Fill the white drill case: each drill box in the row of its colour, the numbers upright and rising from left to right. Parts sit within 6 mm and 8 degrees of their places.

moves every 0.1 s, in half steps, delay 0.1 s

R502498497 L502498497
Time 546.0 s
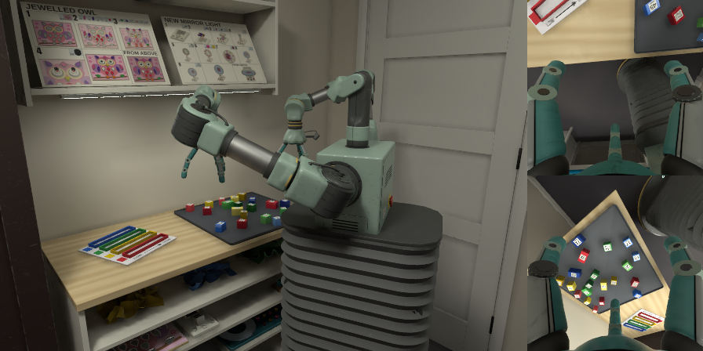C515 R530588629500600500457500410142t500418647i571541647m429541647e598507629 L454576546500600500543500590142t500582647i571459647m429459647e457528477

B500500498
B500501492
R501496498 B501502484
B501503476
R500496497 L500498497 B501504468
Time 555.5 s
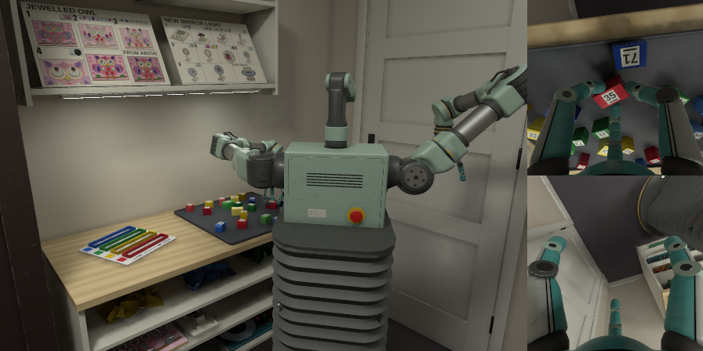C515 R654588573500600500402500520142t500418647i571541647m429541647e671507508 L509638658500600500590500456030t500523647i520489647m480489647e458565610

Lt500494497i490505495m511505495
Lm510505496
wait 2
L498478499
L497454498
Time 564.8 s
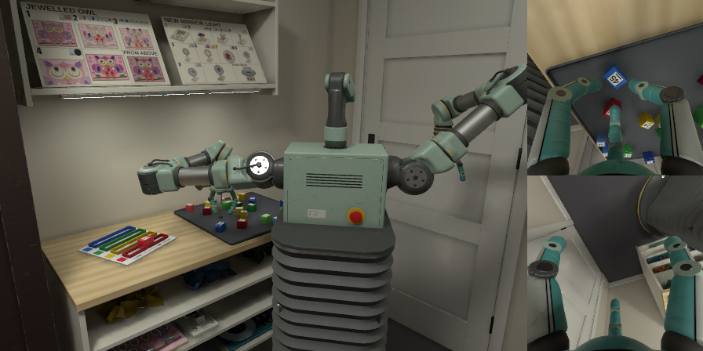C515 R654588573500600500402500520142t500418647i571541647m429541647e671507508 L460627596498600500414498551046t500531647i527484646m473484646e409570552

L578518537501450496500e535412592
L558518527501464496500e531460571
L536514515501478496500
L520510507
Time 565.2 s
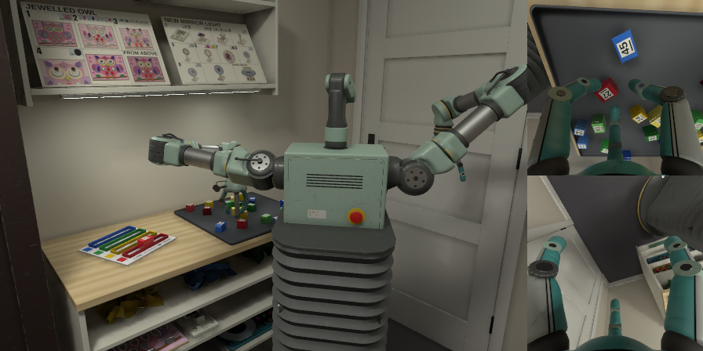C515 R654588573500600500402500520142t500418647i571541647m429541647e671507508 L471630601498600500404498527046t500531647i527484646m473484646e414559565

hold
hold
L501500498
hold
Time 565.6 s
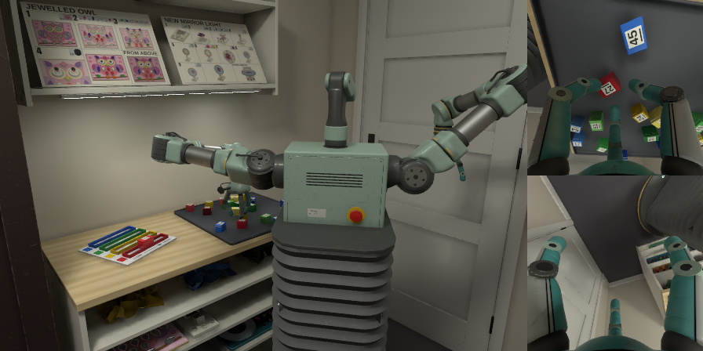C515 R654588573500600500402500520142t500418647i571541647m429541647e671507508 L473631602500600500403500525046t500531647i527484646m473484646e415559566

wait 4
L500498497
hold
hold
L508504493500494500500e501506506
L516510489500492500500e506508515
L519516489500492500500e505512516
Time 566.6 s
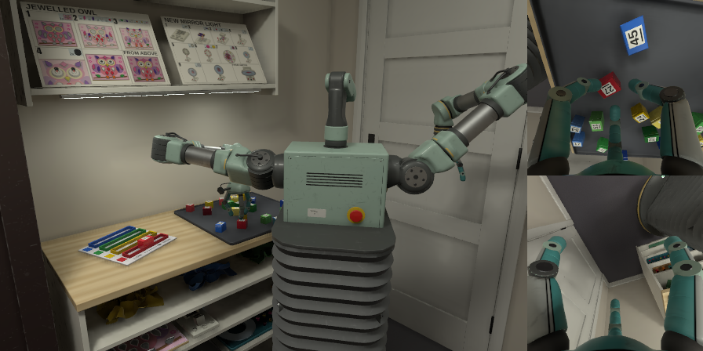C515 R654588573500600500402500520142t500418647i571541647m429541647e671507508 L473632602500600500403500523046t500531647i527484646m473484646e415560566

L512522491
L505526496
L501530498t500496500i497502500m503502500
L500524497t500488500i490506500m510506500
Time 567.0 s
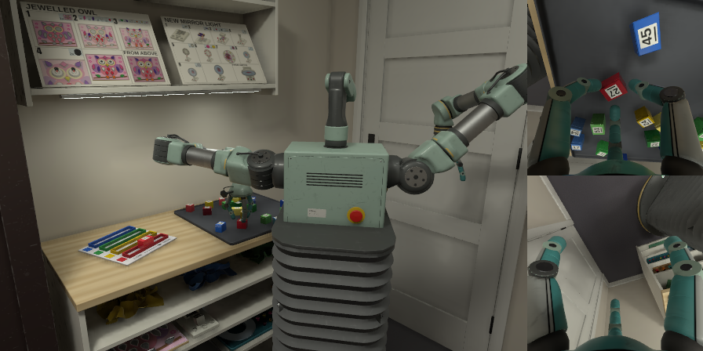C515 R654588573500600500402500520142t500418647i571541647m429541647e671507508 L475636601500600500402500521046t500531647i527484646m473484646e415561568

L500518497e500516503
L500510497t500498499i498502499m502501499
Lt500496498i494503497m506503497
Lt500493496i490505495m510505495
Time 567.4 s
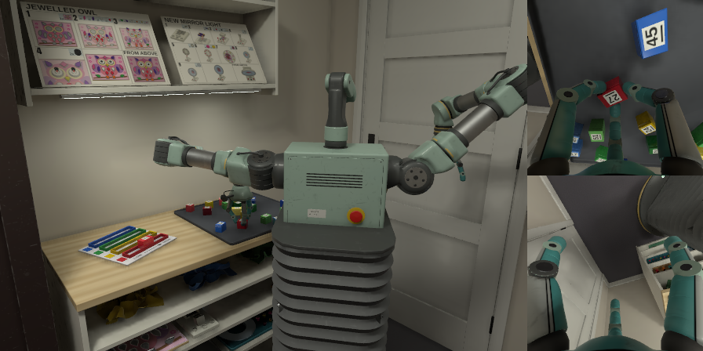C515 R654588573500600500402500520142t500418647i571541647m429541647e671508508 L475639601500600500402500521030t500522647i521489647m479488647e415563568

Lt500492497
Li490505496m510505496
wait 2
L501478498
L500454497500498500500
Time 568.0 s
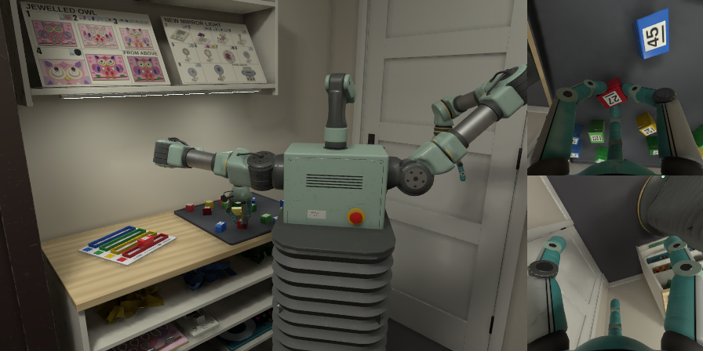C515 R654588573500600500402500520142t500418647i571541647m429541647e671508508 L475639600500600500402500521027t500520645i520489645m480489645e415564568

L489426491500494500500
L470414480500486500500
L430424457500472500500
L394444431500456500500e451576357
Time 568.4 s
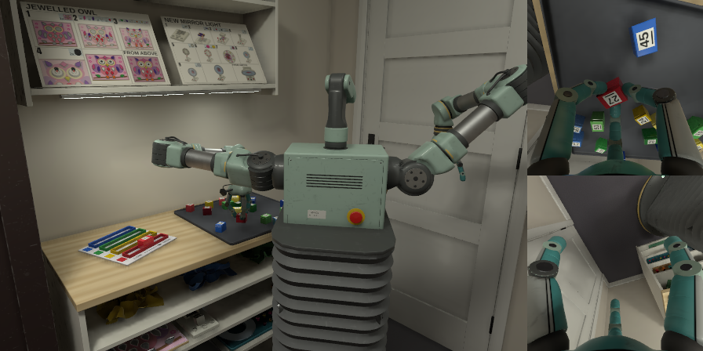C515 R654588573500600500402500520142t500418647i571541647m429541647e671508508 L474631600500600500402500518027t500520645i520489645m480489645e414563565

L364466411500444500500e458602322
L351480401500436500500
L345490397499434502500
L343494395499432502500e507550306
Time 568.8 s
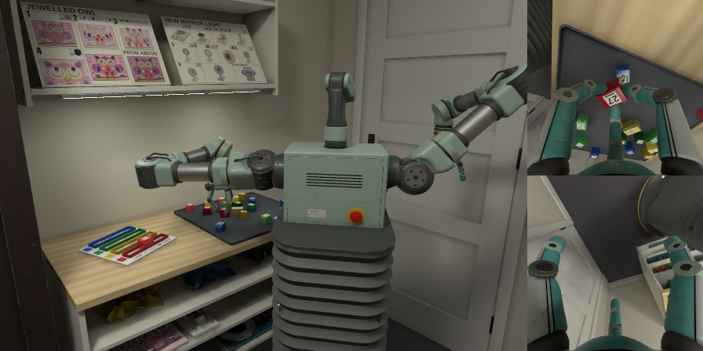C515 R654588573500600500402500520142t500418647i571541647m429541647e671507508 L456623589501600501400501493027t500520645i520489645m480489645e407576540

L343496395498434503500e516516311
L342496394498434503500e526488324
L342498394498434503500
L342500394498432503500
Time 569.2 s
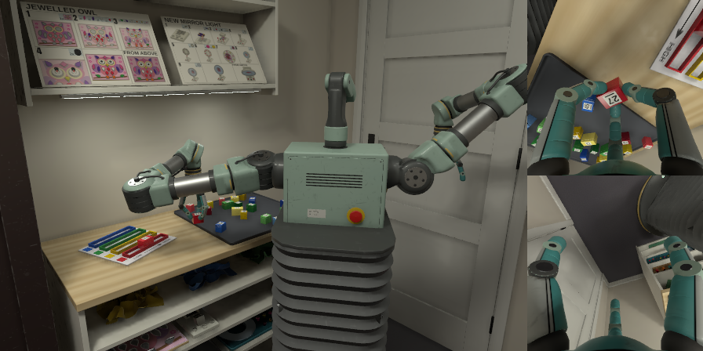C515 R654588573500600500402500520142t500418647i571541647m429541647e671507508 L429623572501600500411501455027t500520645i520489645m480489645e409582504

L342504394498432503500
L345508394498434503500
L357512401498438503500e533498427
L373514413500446503500
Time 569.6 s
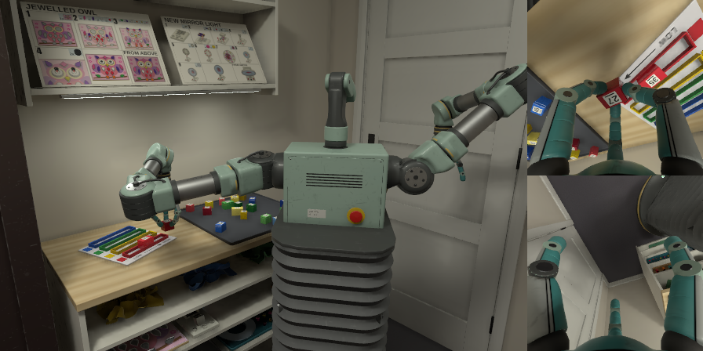C515 R654588573500600500402500520142t500418647i571541647m429541647e671507508 L405624557501600500432501426027t500520645i520489645m480489645e415580488

L401516429500458503500
L426516449500468503500
L454514465499480502500
L475510481499488502500
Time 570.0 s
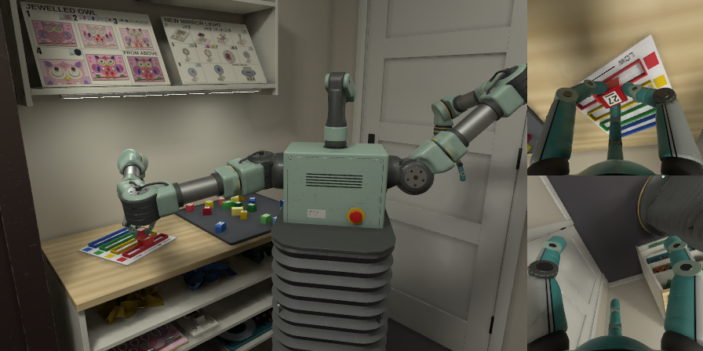C515 R654588573500600500402500520142t500418647i571541647m429541647e671507509 L391627547501600500449500414027t500520645i520489645m480489645e417581484

L489506489
Lt500495498i489504496m511504496
L500500497
hold
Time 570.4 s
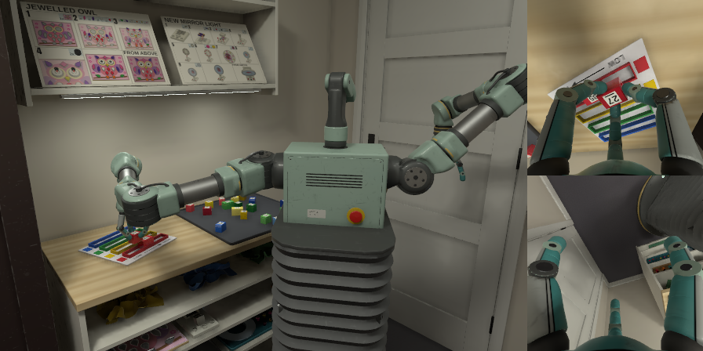C515 R654588573500600500402500520142t500418647i571541647m429541647e671507509 L387628545500600500454500411027t500520645i520489646m480489645e418582483

hold
hold
L500510500503500500500
L499522502
L498534503
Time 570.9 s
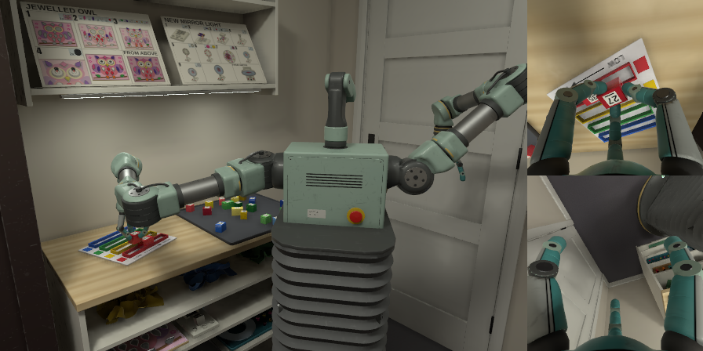C515 R654588573500600500402500520142t500418647i571541647m429541647e671507509 L387629545500600500454500411027t500520645i520489646m480489646e418583483

L500536503
L500534503e504516498
L503530502e503512500
L502524501e502504497
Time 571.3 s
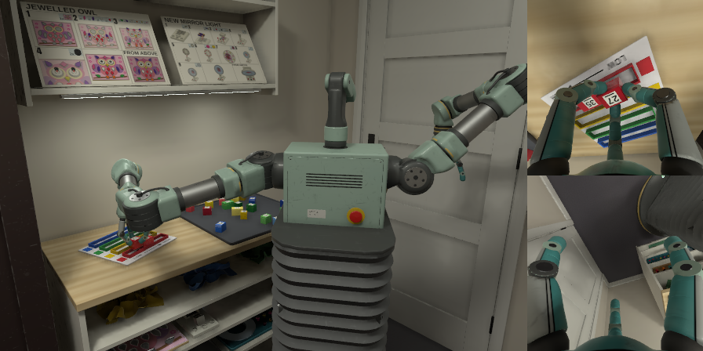C515 R654588573500600500402500520142t500418647i571541647m429541647e671507509 L387635545500600501454501411027t500520645i520489646m480489646e418586483

L503518500e502504497
L501512498e501502498
Le502504497
hold
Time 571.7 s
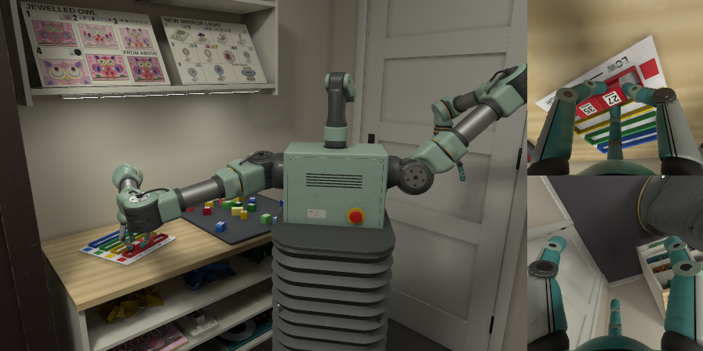C515 R654588573500600500402500520142t500418647i571541647m429541647e671507509 L387638546500600501454501411027t500520645i520489646m480489646e419586483

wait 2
Lt500498499i494502498m506502498
Lt500500501i499500500m501500500
L501498498t500502500i501499500m499499500
L501494498t500503500i502498500m498498500
L501478498i503498500m498498500
L502460504500502500500t500499500i499500500m501500500
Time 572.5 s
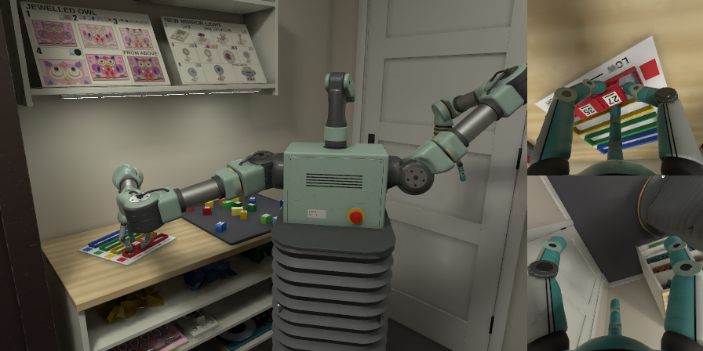C515 R654588573500600500402500520142t500418647i571541647m429541647e671507509 L387638546500600501454501411032t500523646i521488646m478488646e419586483

L514448528500510500500t500506500i504498500m496498500
L531444559500520500500i504498500
L550454599500530500500t500507501i505497501m496498501e462478569
L564464630500540500500e455488599
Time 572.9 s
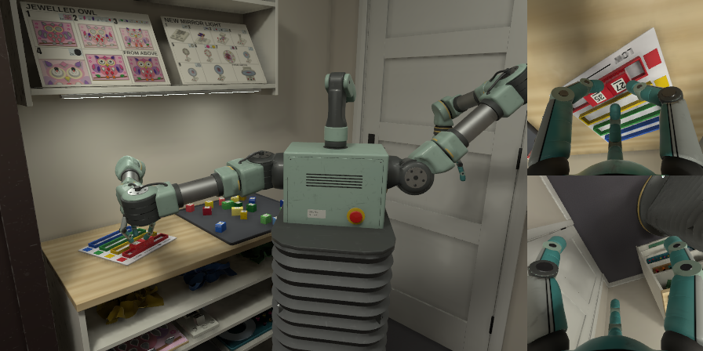C515 R654588573500600500402500520142t500418647i571541647m429541647e671507509 L391630553500600501447501415042t500529646i525486646m475486646e415581488

L574476650500546500500t500502501e452492622
L578482658500548500500m499499500
L581488660500550500500
L583490662502550501500
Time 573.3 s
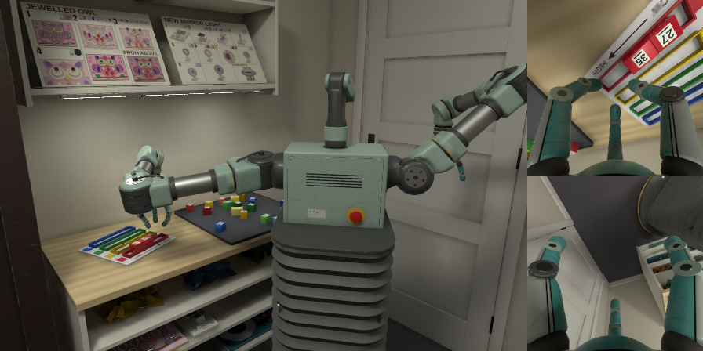C515 R654588573500600500402500520142t500418647i571541647m429541647e671507509 L401627574500600500430500429045t500530647i527485647m474485647e410580502

L583492662502550501500
L583494662502550501500e490472664
L583498662501550498500
L581498660501550498500
